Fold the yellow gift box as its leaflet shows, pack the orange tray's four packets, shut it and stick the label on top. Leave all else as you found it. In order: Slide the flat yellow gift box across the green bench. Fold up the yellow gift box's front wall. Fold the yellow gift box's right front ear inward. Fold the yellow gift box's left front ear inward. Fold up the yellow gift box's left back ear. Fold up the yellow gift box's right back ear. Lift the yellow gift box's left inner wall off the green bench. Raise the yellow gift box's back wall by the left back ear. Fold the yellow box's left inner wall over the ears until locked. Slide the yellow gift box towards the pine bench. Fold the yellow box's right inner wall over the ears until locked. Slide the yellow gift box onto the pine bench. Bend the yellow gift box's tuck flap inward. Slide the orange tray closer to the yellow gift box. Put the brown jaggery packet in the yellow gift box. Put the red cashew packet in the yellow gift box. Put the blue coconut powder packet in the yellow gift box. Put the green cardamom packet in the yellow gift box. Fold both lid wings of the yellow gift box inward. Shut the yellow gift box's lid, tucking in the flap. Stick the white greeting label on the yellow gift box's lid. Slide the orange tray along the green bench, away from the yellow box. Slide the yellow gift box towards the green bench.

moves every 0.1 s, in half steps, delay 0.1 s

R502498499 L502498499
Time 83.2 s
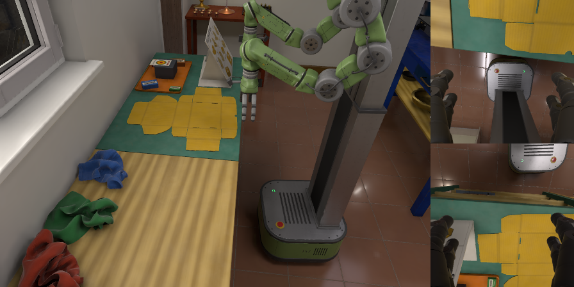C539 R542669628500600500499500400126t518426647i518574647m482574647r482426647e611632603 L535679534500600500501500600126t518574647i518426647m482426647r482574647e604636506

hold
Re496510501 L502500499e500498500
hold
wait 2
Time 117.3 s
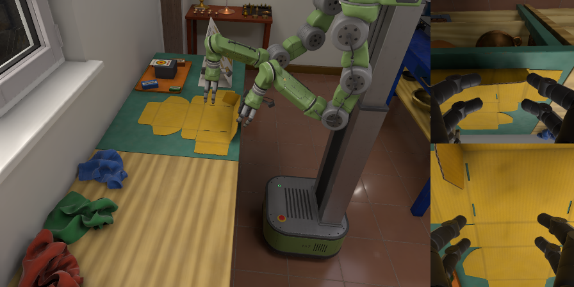C539 R497695589494600501488500401096t518444646i518556647m482556646r482444646e574651603 L533698541462592505486499401055t518538639i518466634m482466634r482534634e622670510

R518524482500500494500t500494500i500506500m500506500r500494500 L534522499t500498498m500502497
R518526486500500494500t500499500i500501500m500501500r500499500 L513508499501498502500t500498498
R510526494t500494500i500506500m500506500r500494500 Lt500497496
R504528498t500499500i500501500m500501500r500499500 Lt500497499i500502499m500502499r500498499
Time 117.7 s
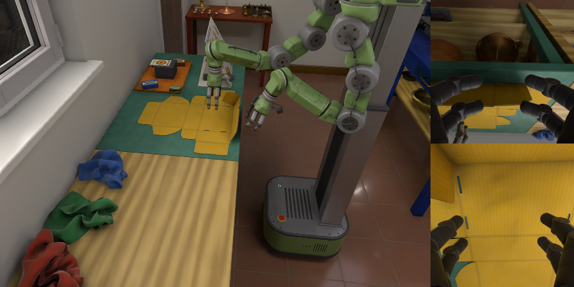C539 R501701585500600501488501401105t518439647i518560647m482560647r482440647e575652601 L540703540457590505489500401050t518535635i518468631m482468631r482532631e632669503

R504528500t500494500i500506500m500507500r500494500 L501498502t500497501i500506498m500506498r500494498
R504530500t500499500i500501500m500501500r500499500 Lt500499499i500499500m500499500r500501500
R504528500t500494500i500507500m500506500r500493500 Lt500500498i500498501m500498501r500502501
R504528500t500493500i500508500m500508500r500492500 Lm500497501
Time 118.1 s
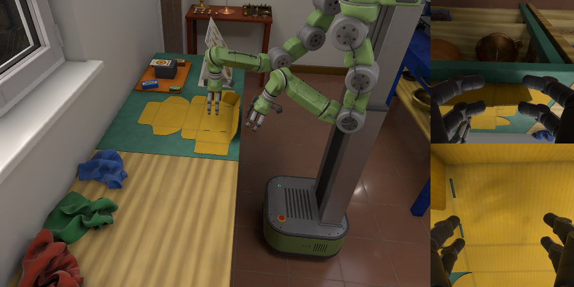C539 R501708585500600500488500401114t518435647i518564647m482565647r482436647e576654602 L540703541457590505489500401044t518531633i518472629m482471630r482529629e632669503

R504528500 Lt500500499
R504528500i500504500r500496500 Lt500500499
R502526499
R503526501
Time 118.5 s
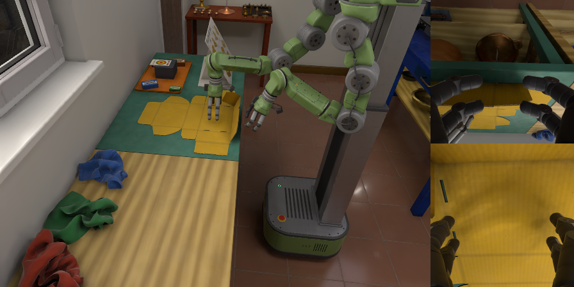C539 R502714585500600500488500401126t518428647i518572647m482573646r482428646e577656602 L540703541457590505489500401047t518532631i518469631m482469631r482532631e632669503

R503526501
R503524501
R504524500i500499500
hold
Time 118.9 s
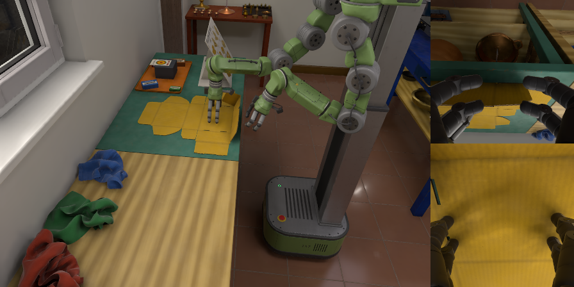C539 R502717585499600500489500401126t518427646i518573646m482573646r482427646e577656602 L540703541457590505489500401047t518532630i518469631m482468631r482532631e632669503

hold
Rt501501501r500502501
hold
Ri500499501 L496500502
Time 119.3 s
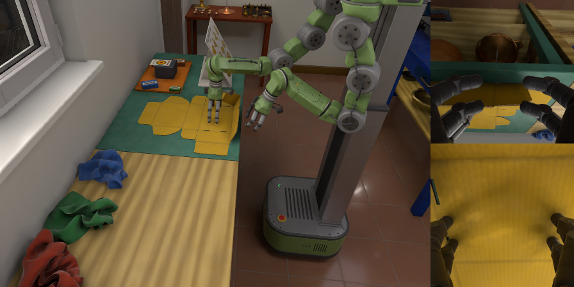C539 R502717585499600500489500401126t518426646i518573646m482573646r482426646e577656602 L540703541457590505489500401047t518532630i518469631m482468631r482532631e632669504

Rt500502501 L494500502
Rr500503501
hold
hold
Rt500502501r500503501 L482536503
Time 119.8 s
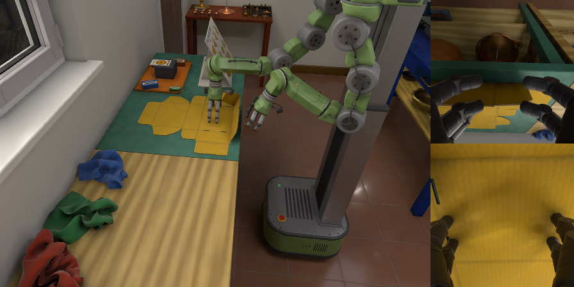C539 R502717585499600500489500401126t519427646i518573646m482573646r482427646e577656602 L540703541457590505489500401047t518532630i518469631m482468631r482532631e631669504

Rm500499501 L467570503
Ri500498501 L457574500500508500500
Rr500503501 L455558495498520501500
Rm500499500 L456534492494542500500
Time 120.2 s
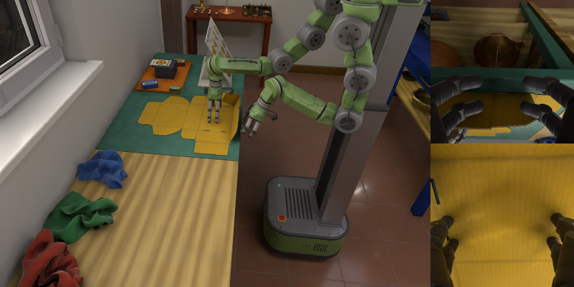C539 R502717585499600500489500401126t519427647i518573647m482573647r482427646e577656602 L534714541457590506487500401047t518532630i518468631m482468631r482532631e629670506

Rt500503501 L460512492488562498500
L464498495487572495500
Rr500504501 L467494498484572492500
L471494503478570488500
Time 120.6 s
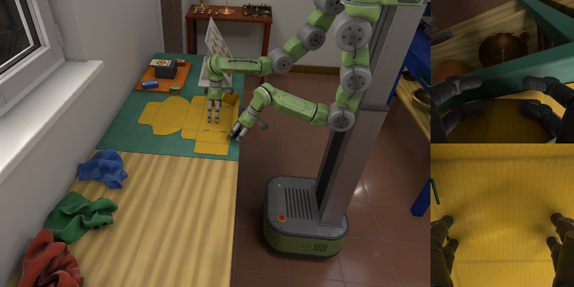C539 R502717585499600500489500401126t519427647i518573647m482573646r482427646e577656602 L526718540463592516449494414047t518532630i518468631m482468631r482532631e623672511

L475494508475564486500t500498500i500503500m500503500r500497500
L484496515478550494500t500499500i500503499m500503499r500497499
Rt499503501 L492496523481536501500t500497500i500506498m500506498r500494498
Ri500497501 L497496529483528505500t500493498i500510497m500510497r500489497
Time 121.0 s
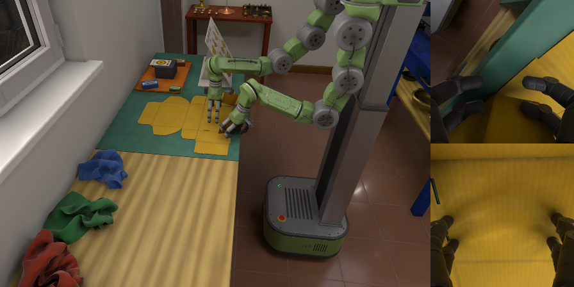C539 R502717585500600500489500401126t519427647i518573647m482573646r482427646e577656602 L522717541477596514416488447044t518531630i518470631m482470630r482531631e609672515

Rm500499501r500503502 L498494531485524506500t500494498i500508498m500508498
Rt499504501 L500496526487520505500t500494498i500508498m500508498r500490497
L498494522490518506500t500499500i500502500m500504499r500495499
L499496518491518506500t500498500i500503500m500505499r500495499
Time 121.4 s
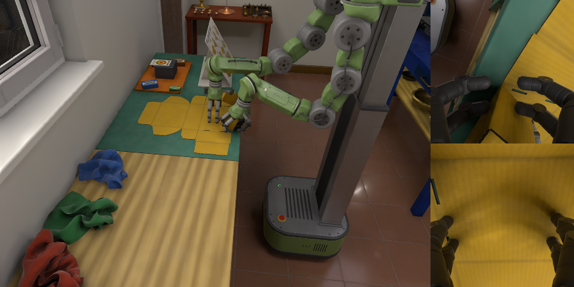C539 R502717585499600500489500401126t519427646i518573646m482573647r482427647e577656602 L522716546475597507408479466029t518524629i518479628m482478628r482523629e607672516

Rr500504501 L499498513491518506500t500501501i500499501m500501500r500499500
L498498512493520505500t500499500i500502500m500503499r500497499
L497500510493518505500t500501500i500499500m500499500r500499500
Rt499504502 L499500507493516505500t500499499i500501499m500502499r500497499
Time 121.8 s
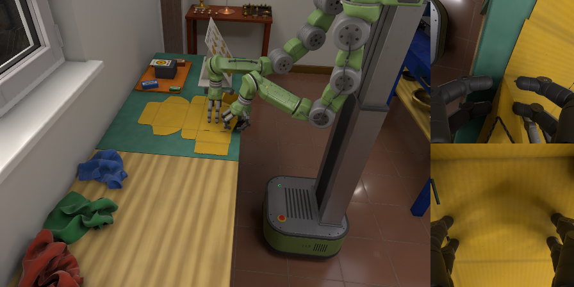C539 R502717585499600500489500401126t518427646i518573646m482573647r482427647e577656602 L522715549472596505406473481027t518523629i518481628m482480628r482521628e608672516

L502500504493516503500t500501500i500499500m500499500r500500499
Ri500496502 L502502504494516502500t500499499i500501499m500502499r500498499
L500502504495516504500t500501500i500499500m500499500r500501500
L500502504495516504500t500499500i500501500m500502500r500498500
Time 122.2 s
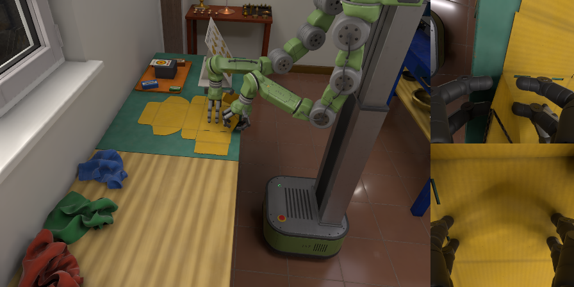C539 R502717585499600500489500401126t518427647i518573646m482573647r482427647e577656602 L522715550470595504405470494026t518523629i518481628m482480628r482520628e609672516

Rm500498500 L502502504495516504500t500499500i500502500m500502499r500498499
L499502503496510502500t500492499i500508498m500508498r500491498
Lm500508498
Rt500505502 Li500507499r500492499
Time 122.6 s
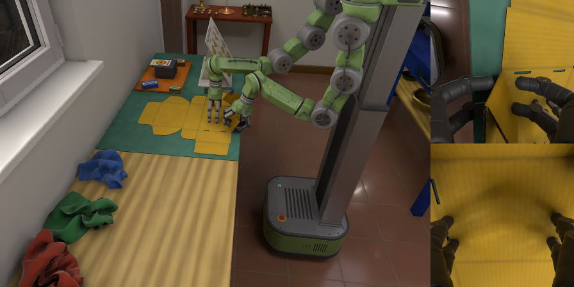C539 R502717585499600500489500401126t518427647i518573647m482573646r482427647e577656602 L523715551468595504406467505022t518521628i518483627m482482627r482519628e610672515

Ri500495501 L498500501t500496500i500505500m500507499r500494499
Rm500498501 Lt500496500i500505500m500506499r500494499
Lt500496500i500505499m500506499r500494499
Rr500503502 L498500501498504501500t500496500i500505499m500506499r500494499
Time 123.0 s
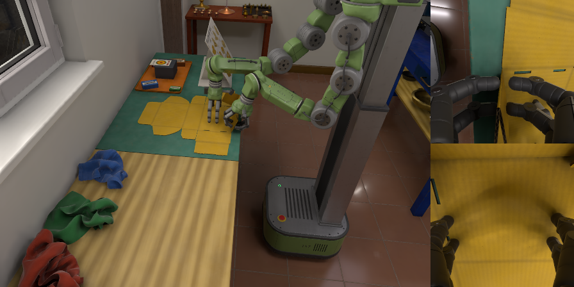C539 R502717585500600500489500401126t519427647i518573646m482573646r482427647e576656602 L523715551468595504406468505008t518514628i518490627m482489627r482512627e610672515

Ri500495502 L499500503497510503500t500496500m500506499r500494499
Rt499505501 L499500503497510503500t500498500m500505499r500495498
L501500502t500502503i500496503m500497503r500501502
Rr500504501 L501496502501496502500i500496504
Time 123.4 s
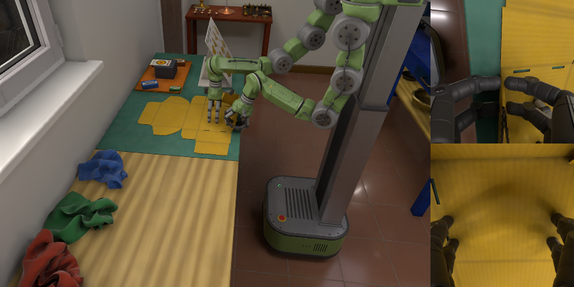C539 R502717585499600500489500401126t519427647i518573646m482573646r482427647e577656602 L523715551466594504407466510002t518509628i518491628m482491628r482512629e611672515

L502492499502490506500t500504502i500495503m500495503r500502502
Ri500495503 L501490497506486509500t500503501i500496502m500495502r500503501
Rm500498502 L501488497506484510500i500498500m500496501
Ri500494503 L501488497506484510500
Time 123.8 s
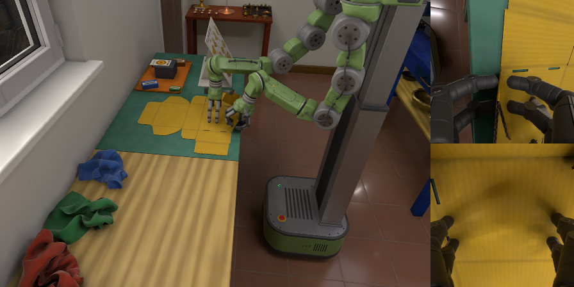C539 R502717585499600500489500401126t518427646i518573646m482573646r482427647e577656602 L523713551462593504408462503011t518513630i518486631m482485632r482514631e613672513

Rt499505502 L501488497506484509500
Ri500494502 L504478494505484513500t500505500i500495500m500495499r500505499
L509462490503484518500t500501500i500499500m500500498r500501499
Rm500498500 L503452486505484513500t500506500i500494500m500496498r500506499
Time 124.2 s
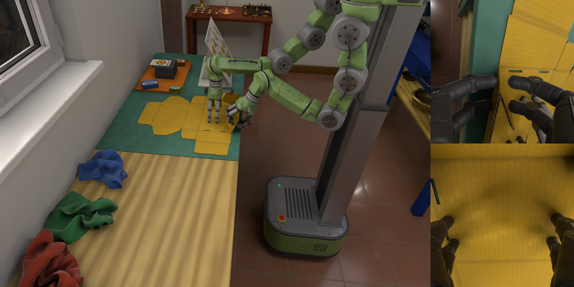C539 R502717585499600500489500401126t518427646i518573647m482573647r482427647e577656602 L524709550454589503411455491014t518515631i518485631m482481633r482517632e617672511

L487450484507484501500t500501500i500499500m500501498r500502499
Rt500505502m500498500 L460456482514482481500t500507500i500494500m500495498r500506499
L433464480522480463500t500506500i500494500m500495498e387496552
L419466477524480453500m500497500r500503500e353482547
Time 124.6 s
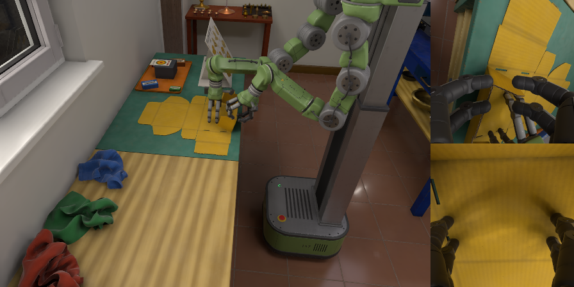C539 R502717585499600500489500401126t518427646i518573647m482573647r482427647e577656602 L522699546453588503414455476022t518519631i518481631m482478630r482522630e614672513

L414464475525480451500t500501500i500499500m500502501r500499501e341466528
L410484476526468463500t500504500i500495500m500498501r500504501
Ri500494501r500504501 L406514482525450481500t500508501i500492499m500493500r500508500
L405536489521438494500
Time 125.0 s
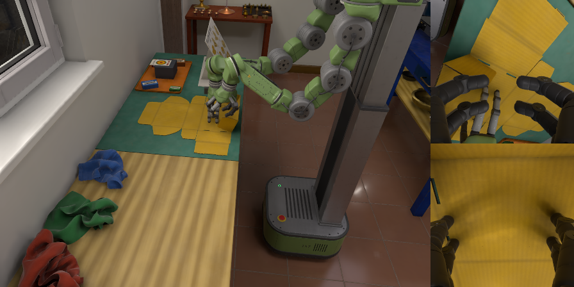C539 R502717585500600500489500401126t519427647i518573647m482573647r482427647e577656602 L504693541481597515412490454033t518525631i518476631m482475631r482524631e584666519

L402544492521432498500t500504500m500495500
Ri500494502 L403548494519430499500t500501499i500498500
Rt499506502 L402550492519428499500
L402550492520428501500
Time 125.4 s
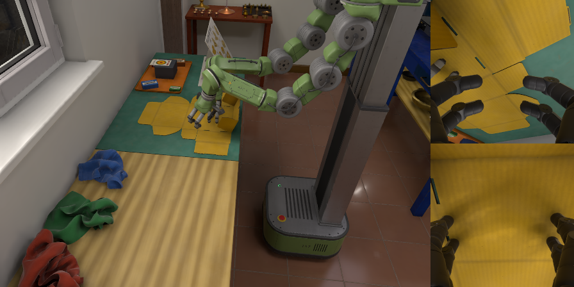C539 R502717585499600500489500401126t519427647i518573646m482573646r482427646e577656602 L483701539478595521443505418047t518532631i518469630m482468630r482532631e571661518

L403548494520430501500
L432534497514450503500
Ri500493503 L471516499
R505524502 L496508502
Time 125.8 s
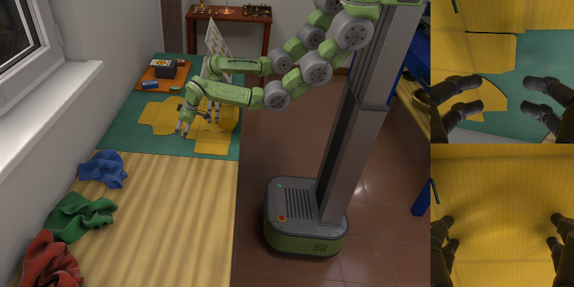C539 R502717585499600500489500401126t519427647i518573646m482573646r482427646e577656602 L464710537470593521487518402047t518532631i518468630m482468631r482532631e560655518

hold
L501502502498500501500
hold
Ri500493503 L499512503
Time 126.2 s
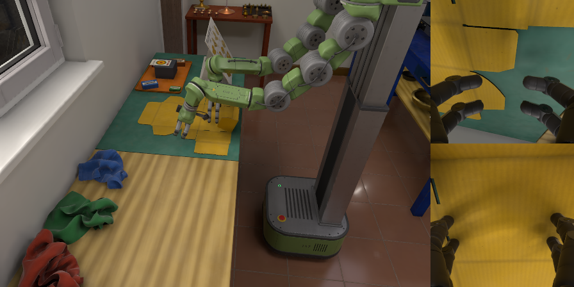C539 R502717585500600500489500401126t518427647i518573646m482573646r482427646e576656602 L464711537468593520488517402047t518532631i518468630m482468631r482532631e560655518

L499538503
Rm500497502 L499552503
Rr500503502 L502542504
R505524502500500500500 L500520506
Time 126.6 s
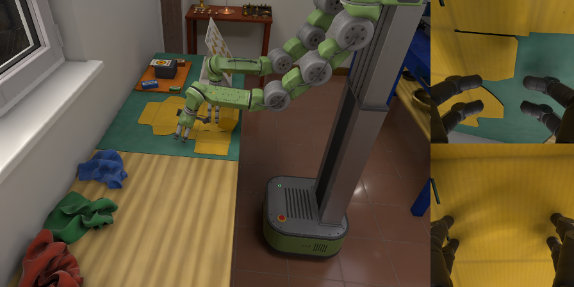C539 R502717585500600500489500401126t518427647i518573647m482573646r482428646e576656602 L464717538468593520488517402047t518532631i518468630m482468631r482532631e560655518

L502510514
L502508521
L504508526
Rm500498500 L504504526
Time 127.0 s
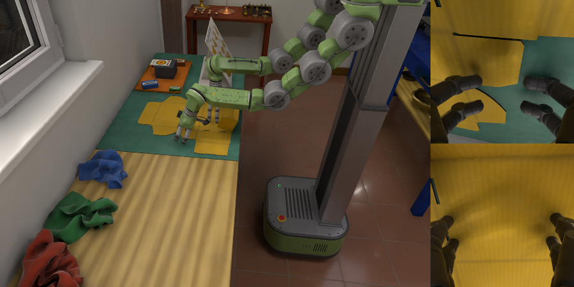C539 R502717585499600500489500401126t519427647i518573647m482572647r482427647e577656602 L464719540468593520488517402047t518532630i518468630m482468631r482532631e560655520

Rr500504501 L503490518t500500501
L502478514t500497501
L502470514
Rt499507502 L500468517t500493499
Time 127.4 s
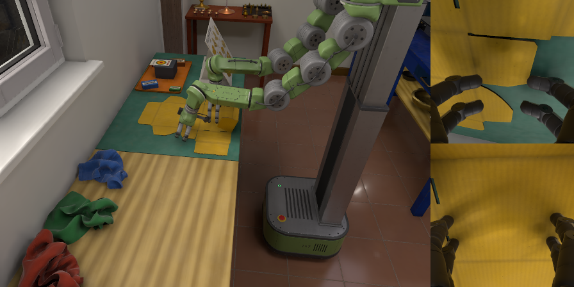C539 R501717585499600500489500401126t519427647i518573647m482572647r482427647e577656602 L464716543468593519488516402053t518537632i518468630m482468631r482532631e560655521

L500470522t500491498
L500476515t500490497
L498496490t500489496
Rt499507503 L496522469t500489497
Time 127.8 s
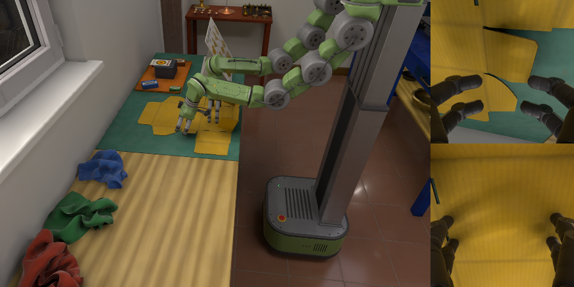C539 R501717585499600500489500401126t519427646i518573647m482572647r482427647e577656602 L465710544468593519488516402053t518537632i518468630m482468631r482532631e560655521

Ri500493502 L494544470t500494498
Ri500493502m500498501 L495546478t500502500
L498528490t500505501
hold
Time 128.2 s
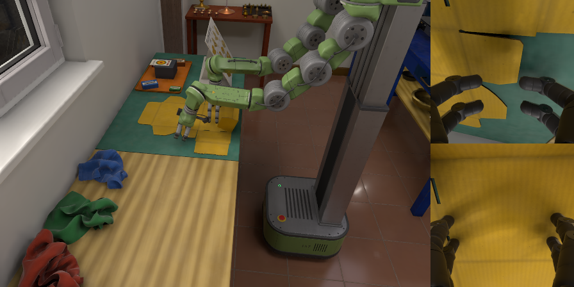C539 R501717585500600500489500401126t519427647i518573646m482573646r482428647e577656602 L464717539468593520488517402043t518527629i518468630m482468631r482532631e560655519

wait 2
Rt498506502
L500502500
L501502502
Rt499506501 L501502502
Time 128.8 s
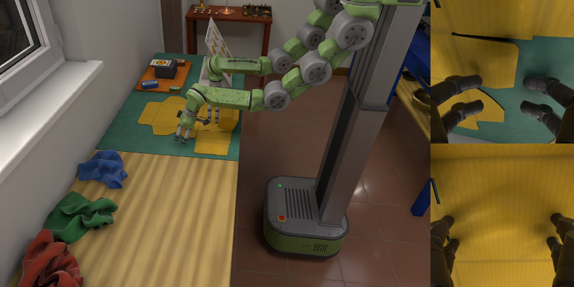C539 R502717585500600500489500401126t518427647i518573646m482573646r482428647e577656602 L464718538468593520488517402047t518532630i518468630m482468631r482532631e560655519

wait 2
Ri500492503r500503501
L499502503
L500508504
L499512509
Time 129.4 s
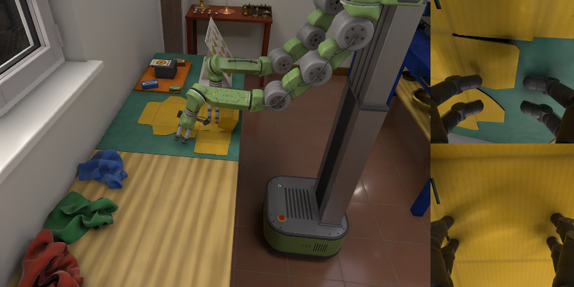C539 R502717585499600500489500401126t518427646i518573646m482573647r482427647e577656602 L464718538468593520488517402047t518532630i518468630m482468631r482532631e560656519

L502508516
L503502523t500500501
Rt499507503 L501488519
L500474515t500500501
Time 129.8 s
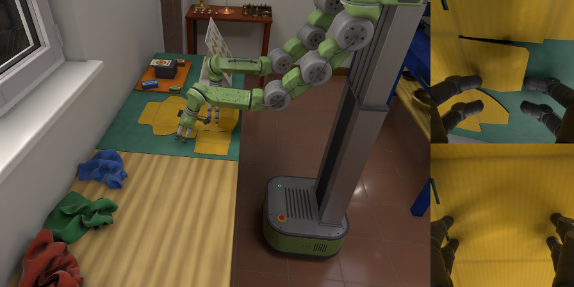C539 R502717585499600500489500401126t518427646i518573647m482573647r482427646e577656602 L464719541468593520488517402048t518532630i518468630m482468631r482532631e560656520

L500466517
L503466523502500499500t500497500
Rm500498501 L501470530506500500500
L502474532508500499500t501495500
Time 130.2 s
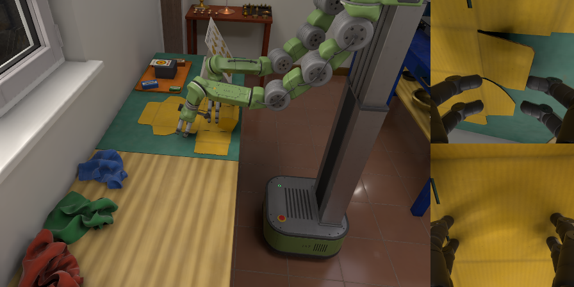C539 R501717585499600500489500401126t518427647i518573647m482573647r482427646e577656602 L465712544468593520488517402051t518535631i518468630m482468631r482532631e561655521

L502478532513500499500
L502482536516500498500t500497499
L503488544520500496500t500498499
L504492552518500497500
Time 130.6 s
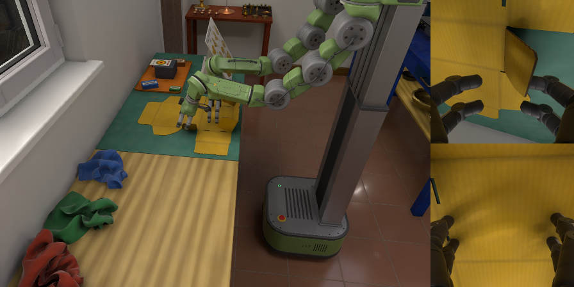C539 R501717585500600500489500401126t518427647i518573647m482573647r482427647e577656602 L466707551469591528489526404047t519531631i518468630m482468631r482532631e561655522

L506502556
L506510558504500500500t499500500
L505520554
L505526550
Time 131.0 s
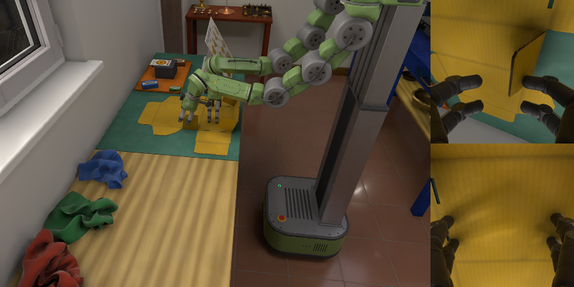C539 R501717585499600500489500401126t518427647i518573647m482573647r482427647e577656602 L467707563470588536489534407046t519531631i518468630m482468631r482532631e561655525

L503532540t500501500
L503534529
Rm500497501 L501528519
L499510503
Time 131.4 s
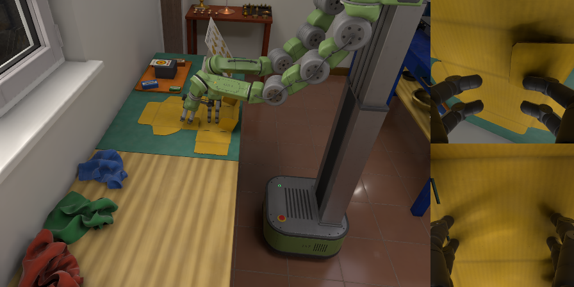C539 R501717585499600500489500401126t518427647i518573647m482573647r482427647e577656602 L468713571470588536489534407047t518532630i518468630m482468631r482532631e561654528

Rt499506502 L497478482
L495456467499500498500t501503505i500497504m500497504r500503504
L498454468495500498500
L502460480490500496500t501504507i500496505m500496505r500503505
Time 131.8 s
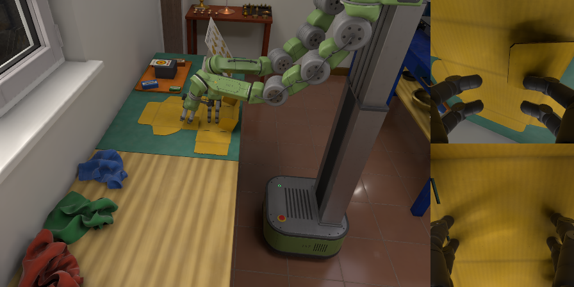C539 R501717585500600500489500401126t518427647i518573647m482573647r482427647e576656602 L468710569470588536489534407049t518532631i518468631m482467631r482533631e561654527

Ri500491502 L505466487489502494500t500506507i500497505m500497505r500503505
L505466491487502495500t500502502
L505466491487502495500t499504503i500496505m500497505r500504505
Ri500492503 L506468493486502493500t499501501
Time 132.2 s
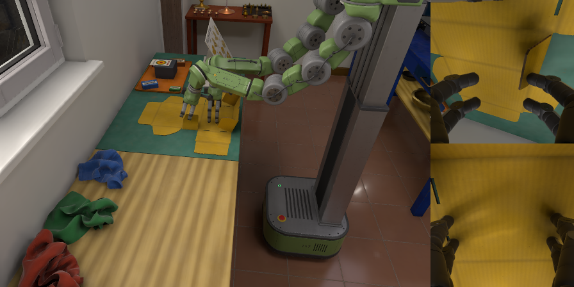C539 R501717585500600500489500401126t518427647i518573646m482573647r482427647e577656602 L469701565473592529489527404060t519538640i518463638m482463638r482538638e560653528

L506468493486502493500
L506472493489502494500i500500501r500500501
Rt498506501 L502484495494502496500
Ri500492503
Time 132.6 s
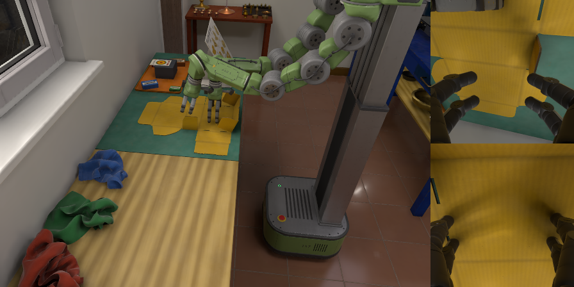C539 R501717585499600500489500401126t518427647i518572646m482573647r482427647e577656602 L471694563477595521489518402064t518539641i518460641m482460641r482540641e557650529

hold
Rt499505502
hold
R505522502 Lt500502502i500499502m500498502r500501502
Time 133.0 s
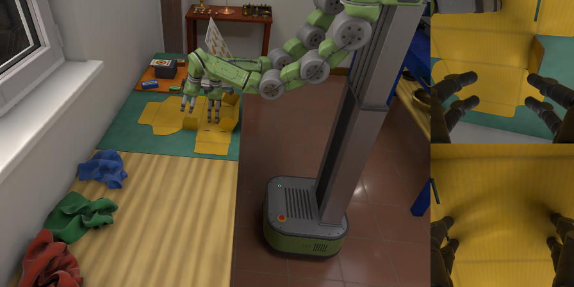C539 R501717585499600500489500401126t518427646i518573646m482573647r482427646e577656602 L471694562478595520489518402063t518539641i518460641m482460641r482540641e557649529

R508498503 L506500498497500497500t500504505i500496505m500496505r500503505
R508466503t500506502i500493502m500496501r500504501 L515498494491500495500t500502502i500499502m500499502r500501502
R506448504t501503501m500494502r500505502 L520494492491500493500t500505503i500496503m500496503r500504503
R504450505t501506501i500492502m500489503r500511503 L525492492491500493500t500501501i500500501m500500501r500501501
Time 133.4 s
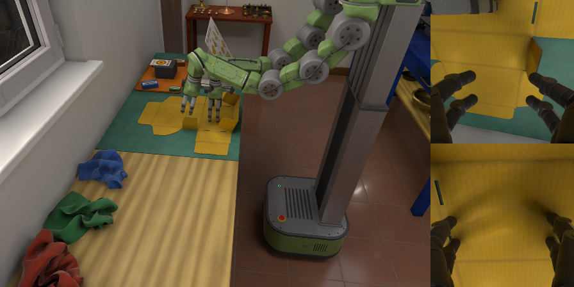C539 R502715585500600500489500401119t517432648i518567649m482571647r482430647e577656602 L472694561480596517489515402070t518543644i518457645m482457645r482543645e557649530

R507460506t501497499i500504498m500501499r500499499 L527492491491502493500t500506502i500494502m500494502r500506502e500500504
R505464507t500499500i500500499m500499500r500501500 L525494492491502493500t500500501i500500501m500500501r500500501e498500505
R500464515501500502500t500497498i500506497m500506497r500494497 L522496491490500491500t500505501i500494501m500494501r500505501e498498505
R495460526502500504500t500503499i500499499m500499499r500501499 L520496492490500491500t501501500i500499500m500499500r500501500e496494506
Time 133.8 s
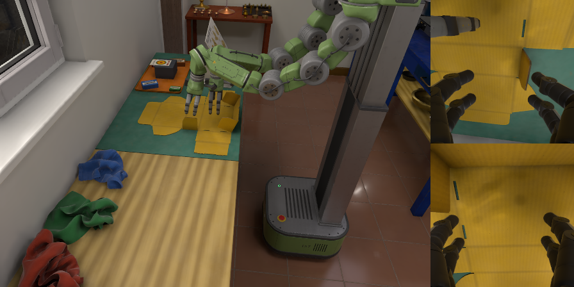C539 R503705586499600500489500401118t518432648i518566648m482566648r482434648e578655602 L477693559485598511489509401077t518547646i518454646m482454646r482547647e558650531

R498460531500500506500t500504499i500498499r500501499 L520498492490500491500t501506500i500493500m500493500r500507500e496496506
R500458532501500508500t500505499i500496499m500496499r500503499 L520496492491500493500t500501500i500499500m500499500r500502500
R501456534501500508500t500504499i500496499m500497499r500503499 L523498493493502494500t500506500i500493500m500493500r500507500
R499456535501500508500t500503500i500496500m500496500r500504500 L524500495493502494500t500501500i500499500m500499500r500501500
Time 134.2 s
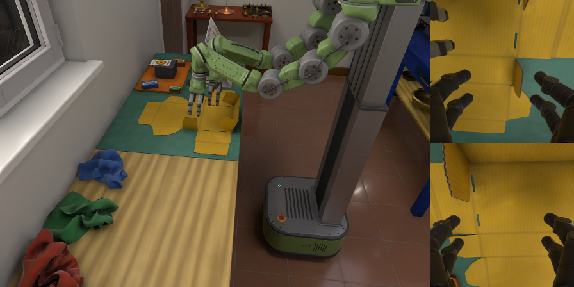C539 R501697592495600501489500401111t518436647i518564647m482565647r482435647e579654605 L481692557491600503489502401086t519551646i518449647m482449647r482551647e558649532

R493470535499500509500t500502500i500495500m500495500r500505500 L523506499495500493500t500506500i500494500m500494500r500506500
R483484537499502509500t500504500i500494500m500495500r500505500e491508515 L524510501498500494500t500501500i500499500m500499500r500500499e499496503
R475498540497502508500t500502500i500495500m500495500r500505500e490506508 L523514504500500494500t500506500i500494500m500494500r500506500e508506499
R472504542495500509500t500504500i500495500m500495500r500505500e488504518 L523514504500500496500t500501500i500499500m500499500r500501500e503504501
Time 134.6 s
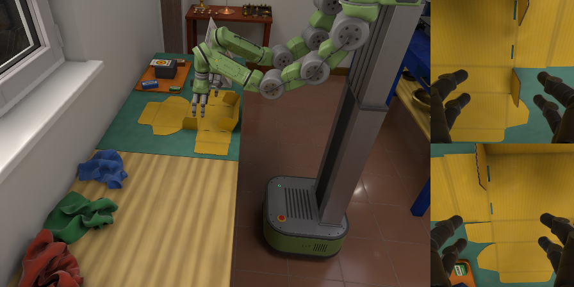C539 R499690600488599500488499401102t518440646i518558646m482560647r482440647e579654608 L486694557495600500489500401094t519555647i518445647m482445647r482555647e560650532

R470510543495500509500t500502500i500495500m500495500r500505500e494502511 L523512504500500496500t500506500i500494500m500494500r500506500e509510501
R470508543496500510500t500504500i500495500m500495500r500505500e489504520 L525510503500500496500t500502500i500499500m500499500r500501500e503504501
R472508542496500510500i500495500m500495500r500505500e494504511 L520516502498500496500t500506500i500494500m500494500r500506500e506508500
R471508540496500510500t500505500i500495500m500494500r500507500e489500520 L514520503499500498500t500503500i500499500m500499500r500501500e501502502
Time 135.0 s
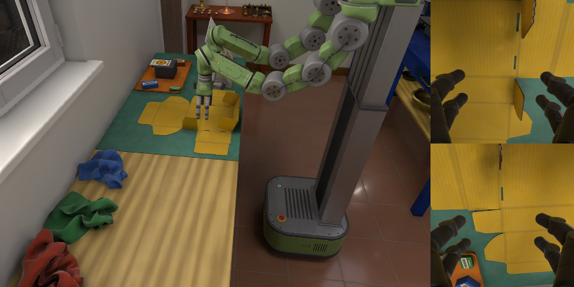C539 R492692609482598496489494401092t518444646i518552646m482554647r482446647e577655612 L490697558499600500489500401103t519560647i518441647m482441647r482559647e562652532

R471510540495500509500t500509500i500491497m500489497r500511497 L508524503t500505500i500494500m500494500r500506500
R470510538495502509500t500511499i500487491m500488493r500512493 L506526504i500499499m500499499r500501499
R476516527497502508500t500509497i500487487m500487488r500513488 L503526503t500504500i500494500m500494500r500506500
R484520515499500507500t500507495i500493492m500491489r500509489 L503528503t500508500i500491500m500491500r500509500
